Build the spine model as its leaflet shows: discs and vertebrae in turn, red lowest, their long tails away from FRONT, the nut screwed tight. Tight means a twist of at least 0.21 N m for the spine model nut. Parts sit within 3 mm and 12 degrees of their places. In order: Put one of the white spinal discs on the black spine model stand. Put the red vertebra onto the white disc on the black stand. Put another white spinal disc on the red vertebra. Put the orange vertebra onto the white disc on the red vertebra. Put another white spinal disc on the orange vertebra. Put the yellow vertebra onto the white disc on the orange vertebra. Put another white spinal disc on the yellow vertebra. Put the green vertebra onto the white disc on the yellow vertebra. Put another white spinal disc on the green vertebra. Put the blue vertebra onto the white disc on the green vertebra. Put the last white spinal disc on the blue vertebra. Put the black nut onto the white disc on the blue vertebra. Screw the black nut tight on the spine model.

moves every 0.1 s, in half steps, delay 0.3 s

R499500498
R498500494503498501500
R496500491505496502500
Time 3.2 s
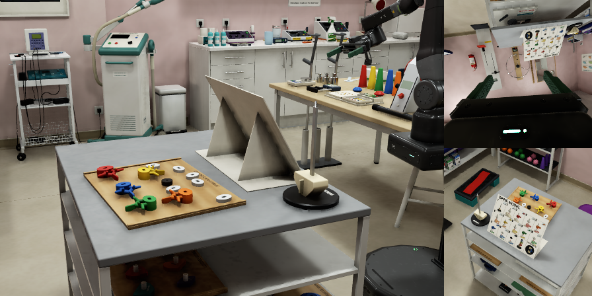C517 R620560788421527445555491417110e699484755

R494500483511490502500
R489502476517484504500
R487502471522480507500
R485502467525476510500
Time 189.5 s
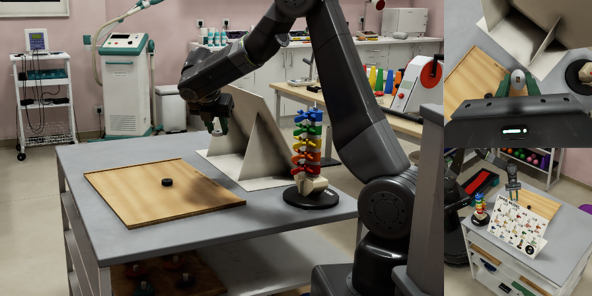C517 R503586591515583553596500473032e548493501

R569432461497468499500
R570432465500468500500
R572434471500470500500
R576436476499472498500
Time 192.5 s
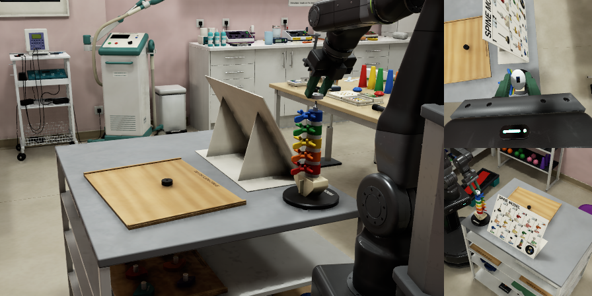C517 R560560572477584549591500542031e591484456

R500508500500502500500
R501508502
R501508502
R500510500
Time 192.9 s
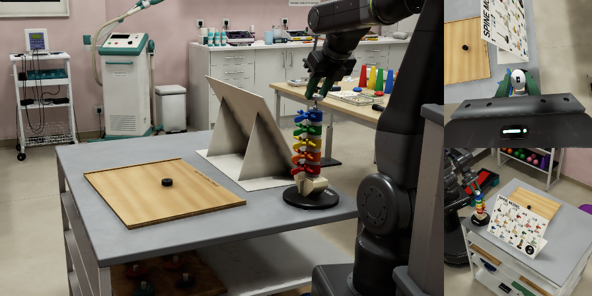C517 R560562572478584550592500540031e591484456

R502510499
R502510499
R500508500
R500508500
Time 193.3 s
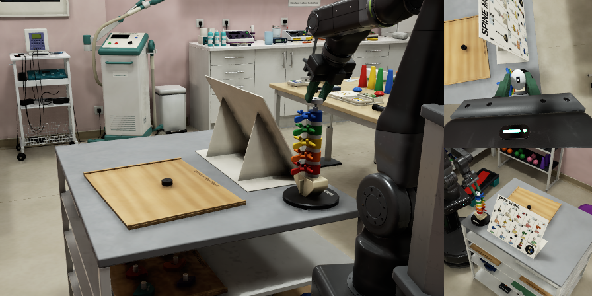C517 R560564572478584550592500540031e591484457

R500510500
R500510500
R500510500
hold
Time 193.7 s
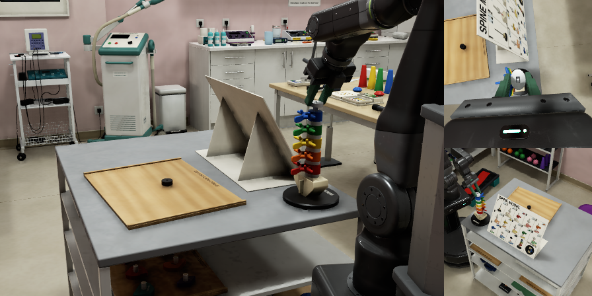C517 R560566572478584550592500540031e591484458

R500502500
hold
hold
R500504500
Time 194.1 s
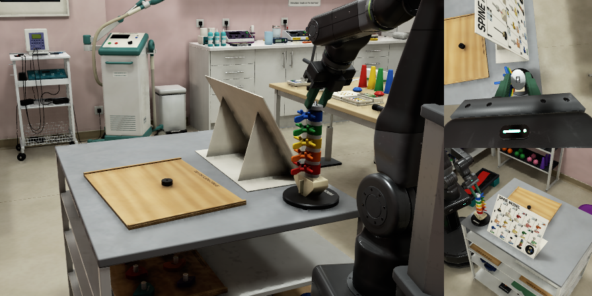C517 R560567572478584550592500540031e590484458

R500508500500500500514
R500506500500500500510
hold
hold
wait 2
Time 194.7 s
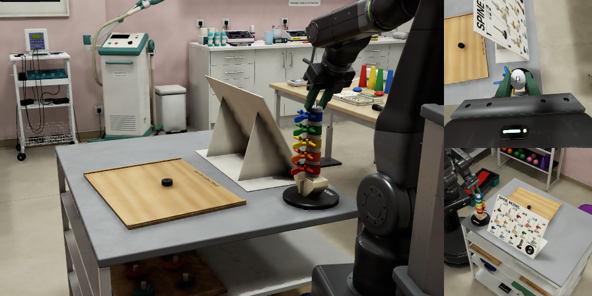C517 R560568572478584550592500540031e590484459

hold
hold
R502490493500500500504
R499478485498500501500
R483462477495498498500
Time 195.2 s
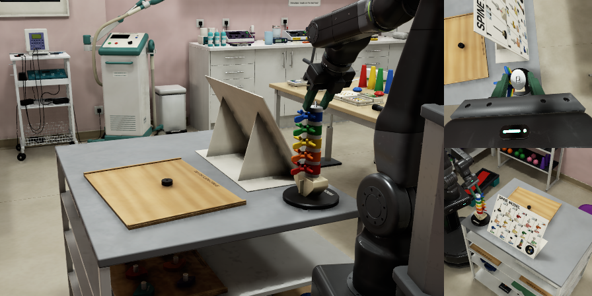C517 R560568572478584550592500540041e590484459

R460452472490496495500
R431464481485496493500
R411482495482494492500
R400506507482492492500
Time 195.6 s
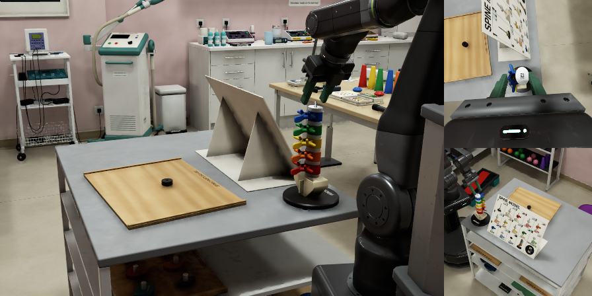C517 R556561567479586546591500541045e593485455

R401524516485492493500
R406538522485494495500
R409546525488494496500
R414550528490494495500
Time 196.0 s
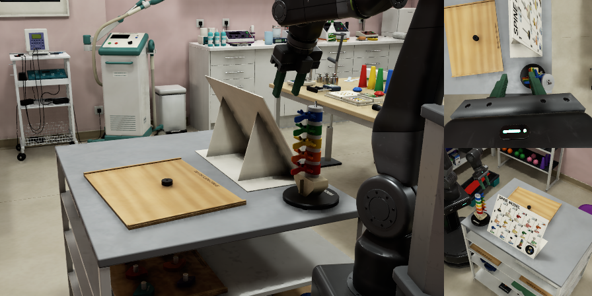C517 R536561568483593534589499546045e587483469

R416550527490494495500
R414548528490494495500
R414546528492494495500
R414544528492494496500
